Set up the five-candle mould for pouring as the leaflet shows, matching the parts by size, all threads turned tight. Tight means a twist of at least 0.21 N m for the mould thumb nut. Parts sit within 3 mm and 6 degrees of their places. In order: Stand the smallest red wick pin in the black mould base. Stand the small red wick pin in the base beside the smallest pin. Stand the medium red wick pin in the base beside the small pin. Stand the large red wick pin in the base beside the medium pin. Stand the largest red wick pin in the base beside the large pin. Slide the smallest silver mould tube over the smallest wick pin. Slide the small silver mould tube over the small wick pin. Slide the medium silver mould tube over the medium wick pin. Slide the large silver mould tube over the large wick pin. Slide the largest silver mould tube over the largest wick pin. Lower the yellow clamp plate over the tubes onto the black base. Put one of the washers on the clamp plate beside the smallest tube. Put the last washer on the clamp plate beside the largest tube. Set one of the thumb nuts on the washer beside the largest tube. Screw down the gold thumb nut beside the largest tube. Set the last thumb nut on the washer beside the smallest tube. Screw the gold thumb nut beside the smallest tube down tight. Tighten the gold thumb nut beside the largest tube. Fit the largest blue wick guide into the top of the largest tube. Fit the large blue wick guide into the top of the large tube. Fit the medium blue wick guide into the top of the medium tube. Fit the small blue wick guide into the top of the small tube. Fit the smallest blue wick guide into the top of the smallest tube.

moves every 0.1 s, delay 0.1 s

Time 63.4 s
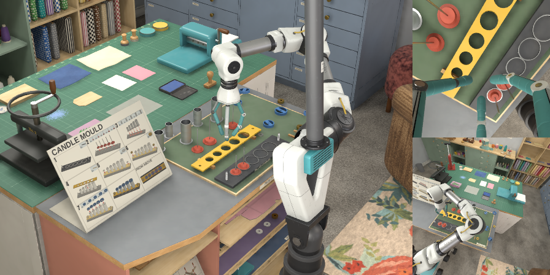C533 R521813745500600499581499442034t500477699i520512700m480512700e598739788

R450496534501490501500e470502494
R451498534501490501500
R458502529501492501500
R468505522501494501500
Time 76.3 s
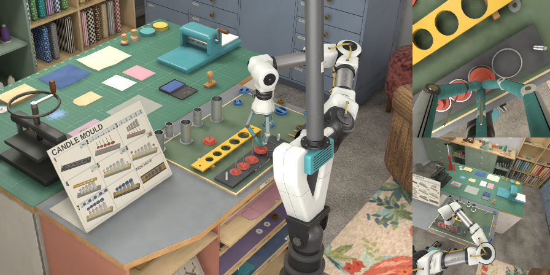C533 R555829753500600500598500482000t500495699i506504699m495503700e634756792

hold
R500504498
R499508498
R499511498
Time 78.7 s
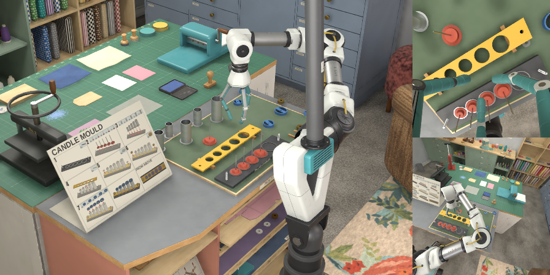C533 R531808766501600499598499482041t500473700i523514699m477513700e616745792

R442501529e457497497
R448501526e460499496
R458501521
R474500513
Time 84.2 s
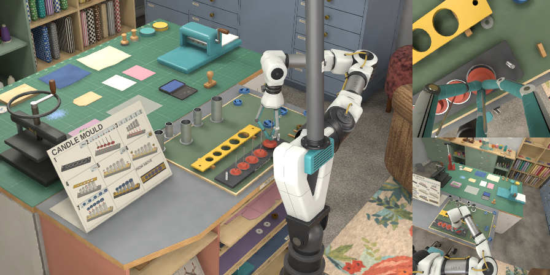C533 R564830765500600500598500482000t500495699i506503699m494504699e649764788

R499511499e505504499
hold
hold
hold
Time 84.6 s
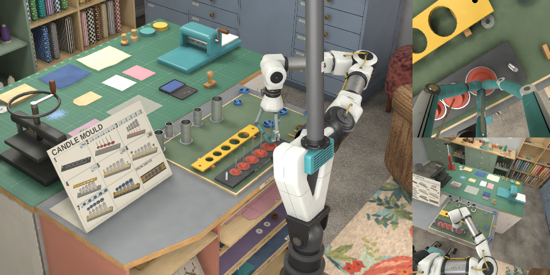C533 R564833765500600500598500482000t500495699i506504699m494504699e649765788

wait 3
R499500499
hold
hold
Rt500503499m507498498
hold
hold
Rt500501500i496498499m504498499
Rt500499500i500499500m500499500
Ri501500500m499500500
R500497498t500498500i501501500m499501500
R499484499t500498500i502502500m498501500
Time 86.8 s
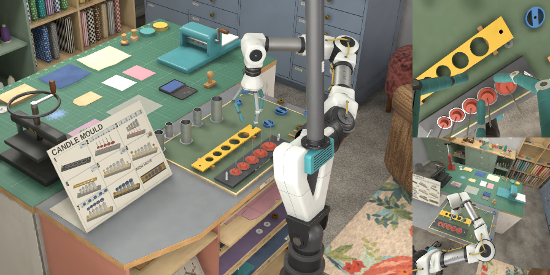C533 R543814771501600499597499475049t500469699i527516700m473515700e630752792

R436499515501504501500
R436499515501505501500
R436499516501505501500
R435499515501504501500
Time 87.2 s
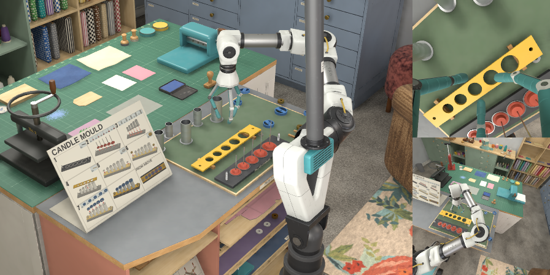C533 R520814777501600499595499470050t500468699i527516700m473515700e609747792

R435499515501504501500e443496490
R435499515501504501500
R436499515501505501500
R436499515501504501500
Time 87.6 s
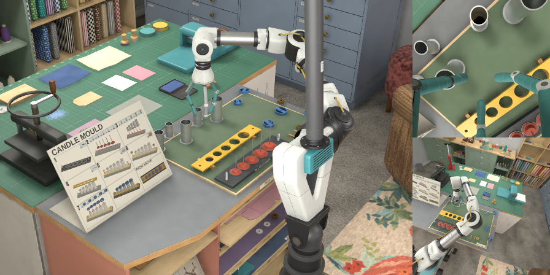C533 R497814783501600499594499465050t500468699i527516700m473515700e588745789

R437501515501504501500
R438507515501504501500
R442515514501504501500
R456524510501504501500
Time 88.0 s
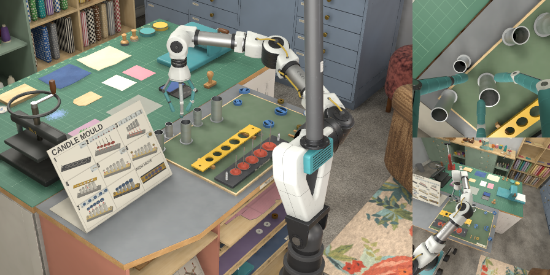C533 R475816789501600499592499460050t500468699i527516700m473515700e566748782

R472529506501503502500
R488522503
R497511501501501501500
hold
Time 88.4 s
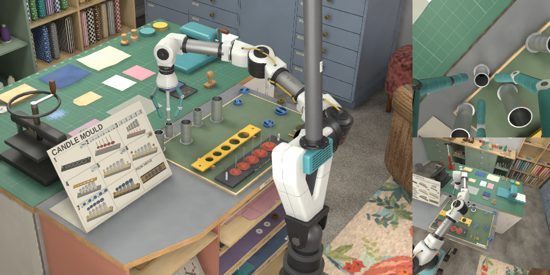C533 R465825791500600499591500458050t500468699i527516700m473515700e554755776

hold
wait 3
R501498498
hold
hold
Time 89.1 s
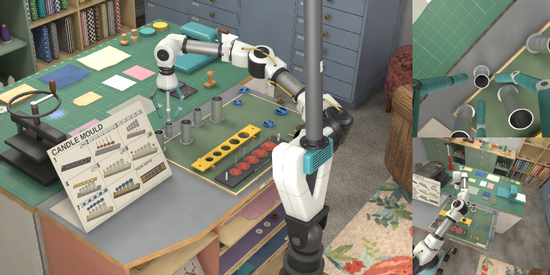C533 R465825792500600500590500457050t500468699i527516700m473515700e554755776

hold
R501510499500505500500t500502501i497498500m503498500
R501520498500509500500t500504501i495497500m505497500
R501526499500508500500t500505500i495497500m505497500
R500521498t500503499i497498499m503499499
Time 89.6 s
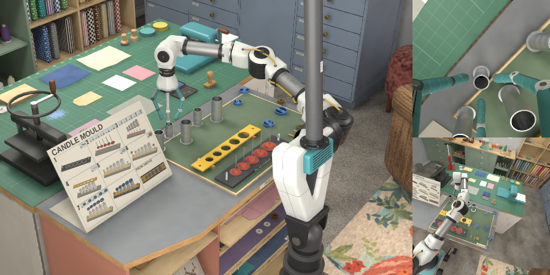C533 R466828792500600500588500453044t500471700i524514700m476514700e554756776

R500512498t500508498i492495498m509495498
Rt500502499i497498499m503499499
Rt500506499i493496498m507496498
Rt500498501i504502501m496502501
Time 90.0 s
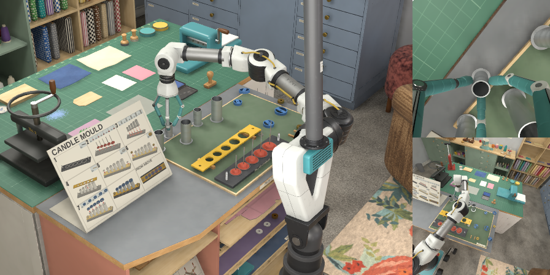C533 R465834792500600500587500450029t500478698i518510698m483510698e554759777

hold
Rt500500501i500500501m500500501
R500499499t500507499i490495498m509495498
Rt500502500i499500500m501499500
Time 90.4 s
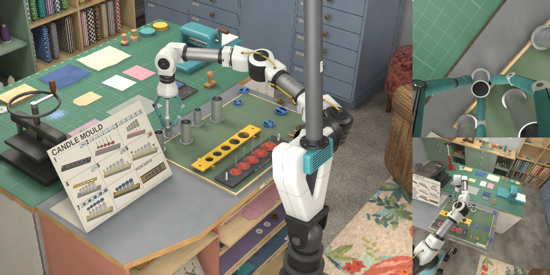C533 R465834792500600500587500450034t500476699i520511699m480511699e554759777

R499499499t500501500i500500501m500500501
R500498499t500506498i494496498m507496498
R500496499t500511496i486492495m514492495
R501491499t500513496i483490494m517490494
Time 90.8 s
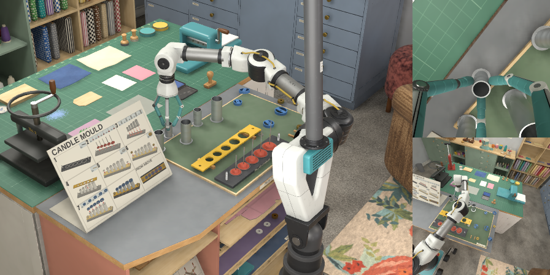C533 R465834792500600500587500450027t500480699i517510699m483510699e554759777

R501478498m516491494
R501464498500501500500i484490494
R501449497
R504441494500502500500
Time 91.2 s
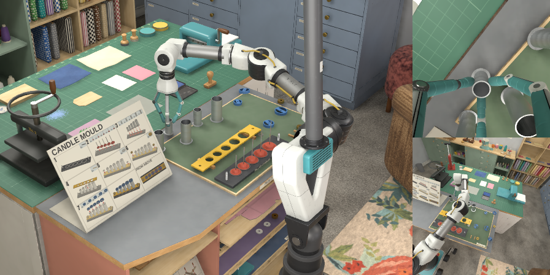C533 R465828792500600500586500450025t500481698i516510699m485509699e554757776

R513440485e509469497
R523446475e522467503
R534460465501501500500
R540474457500502500500
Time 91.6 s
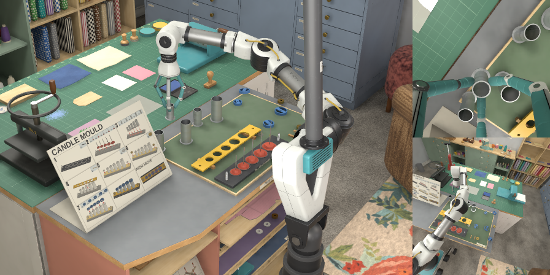C533 R469808788500600500586500448025t500481698i516510699m485509699e558746775

R544487453
R546492451499502499500
R547495450
R547496449
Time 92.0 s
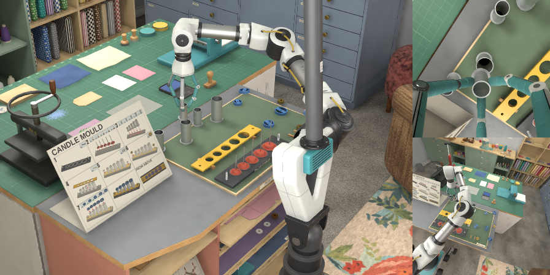C533 R483802773499600500585501447025t500481698i516510699m485509699e572739781

R547497449499501499500
R546497449499502499500e529492506
R546497450
R546496450499502499500
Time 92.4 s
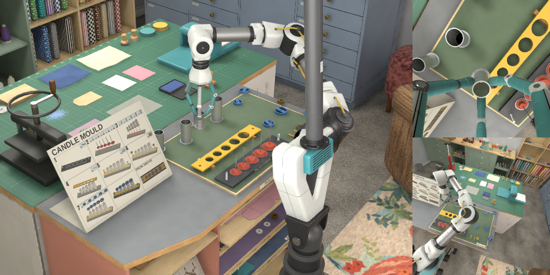C533 R499801756499600500584501445025t500481698i516510699m485509699e584736784

R546496450
R547497450
R547499450500501499500e518491500
R545503452500502499500e515490498
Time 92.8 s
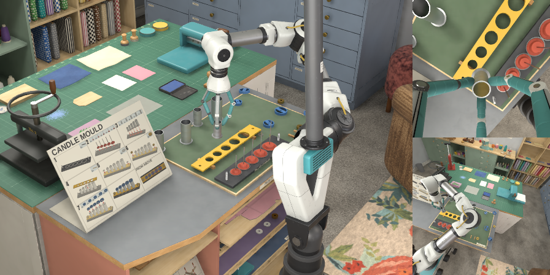C533 R515800739499600500583501444025t500481698i516510699m485509699e591733784

R536510460
R527516470499501499500
R514514483
hold
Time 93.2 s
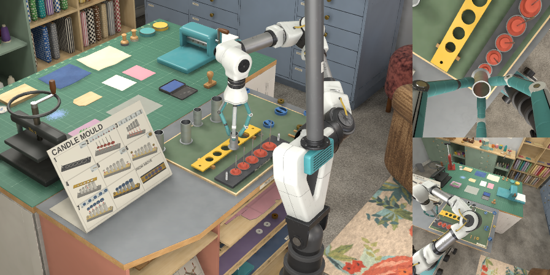C533 R529803725500600501582501442025t500481698i516510699m485509699e595730783

hold
hold
hold
hold
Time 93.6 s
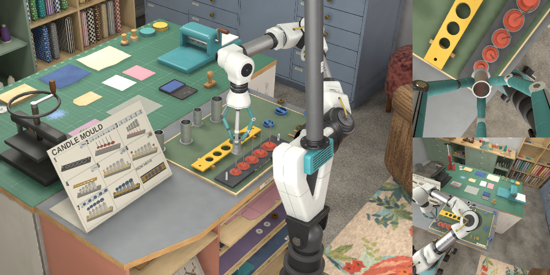C533 R530805723500600500582500442025t500481698i516510699m485509699e595730784

R500510498
R500522498
R500535498500500499500t500511497i484489494
R500539498
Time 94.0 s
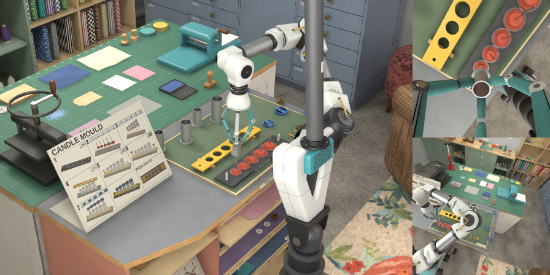C533 R530808723500600500582500442025t500481698i516510699m485509699e594732784

R500537498500500499500e492516506
R500531498e494512504
R500523498
R500518498
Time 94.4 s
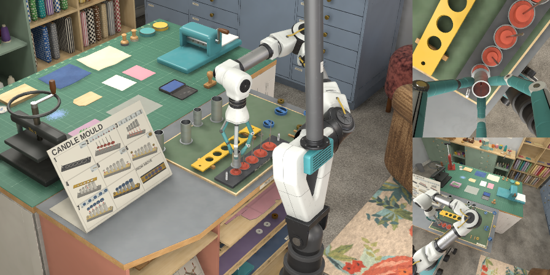C533 R530821723502600500582499442025t500481698i517509699m485509699e590736786

R500513499
R500510499
hold
hold
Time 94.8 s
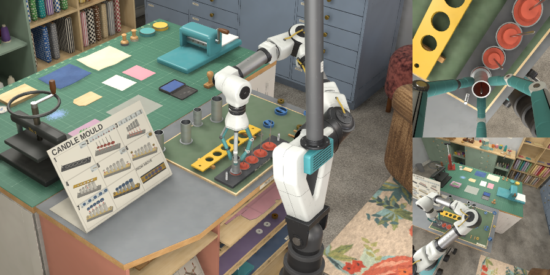C533 R530827723501600499582499442025t500481698i517509699m485509699e589739787

hold
Rt500508498i487492496m511493496
Rt500503500i496497499m504498499
Rt500499500i501500500m499500500
R500498499t500499500i501501500m499501500
R500486499t500498500i501501500m499501500
R500470499500499500500t500498500i502501500m498501500
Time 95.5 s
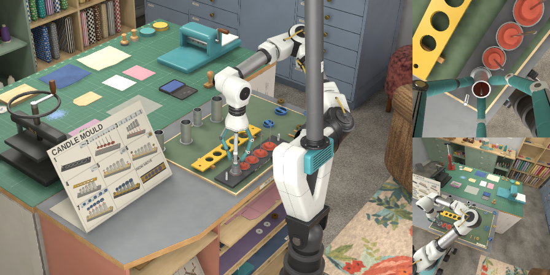C533 R530827723501600500582499442029t500479699i518511699m483510699e588739787

R498454503500497500500t500495500i505503500m494503500
R495447510500495500500t500489500i510506500m489506500e518486497
R488453524500494500500e520491500
R483465538500494500500
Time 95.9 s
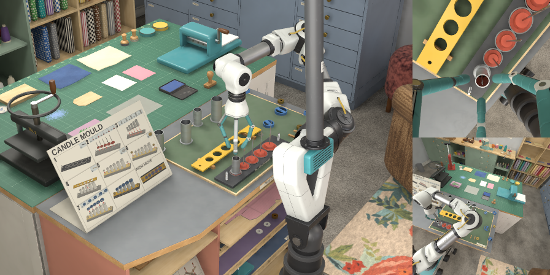C533 R529812725501600499584499445048t500470699i526515699m475515699e592735786

R479483549500494500500m498501500
R477497555500494500500
R476506557501494500500
R476509557501495500500
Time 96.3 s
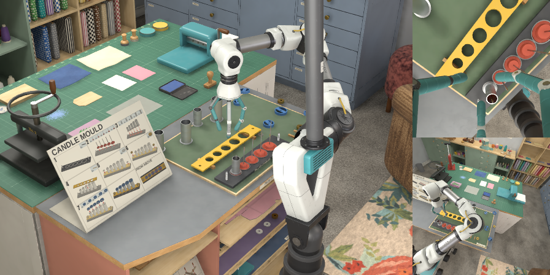C533 R522807742501600499588498452054t500467699i529517699m471517699e597737788

R476510556501495501500e503514506
R477510556501494501500
R477510557501494501500
R477510557501494501500
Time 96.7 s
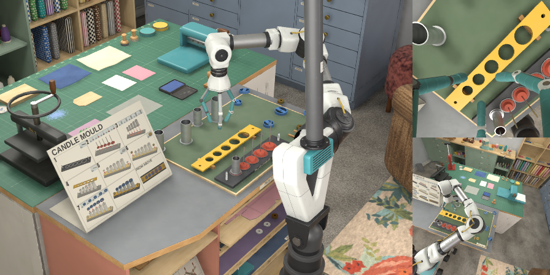C533 R514811763501600499591498458054t500467699i529517699m471517699e598742790

R476511556501494501500
R476511556501494501500
R476510556502494501500e484509500
R477510557502495501500
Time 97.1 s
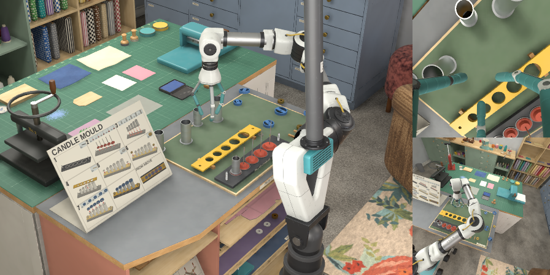C533 R505815783501600498594499465054t500467699i529517699m471517699e594747791

R477510556501495501500
R477510555501495501500
R480509548501495501500
R484506538502496501500
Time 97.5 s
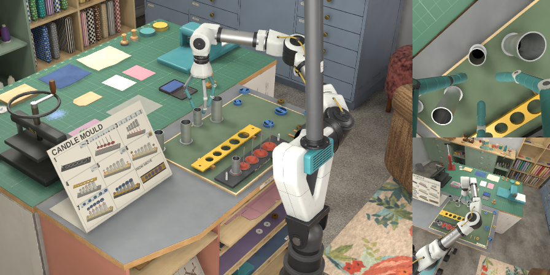C533 R497819803501600499596499471054t500467699i529517699m471517699e586750790

R491503522
hold
R499499501
hold
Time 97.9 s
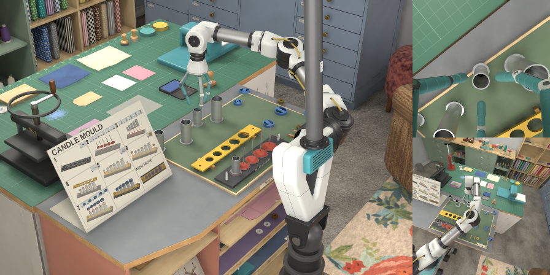C533 R494820812500600500596500473054t500467699i529517699m471517699e581753789

hold
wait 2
R500510499t500504500i496498500m504498500
R500520498
R500526498t500504500i496498500m504498500
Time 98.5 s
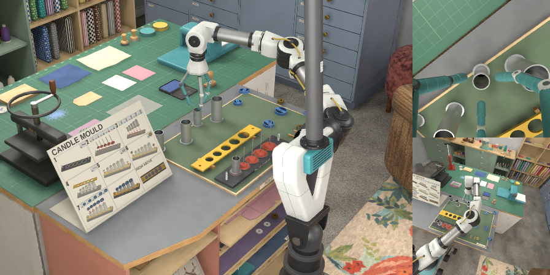C533 R494821812500600500596500473052t500468699i528516699m472516699e581753790

R500521499t500499500i500499500m499500500
R500512498500499500500t500503500i494496499m505497499
Rt500501500i498499500m501499500
Rt500502500i497498500m503498500
